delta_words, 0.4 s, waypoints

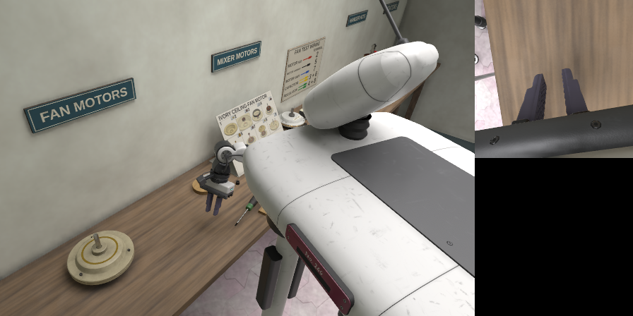R -52 804 823, -17 95 -27, -85 0 52, 22. Base. Camera 919, 3 57 82, 100 -5 0

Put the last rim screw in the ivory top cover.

R right 124 down 17 away 92 tipaway 5 cw 4 tipright 4
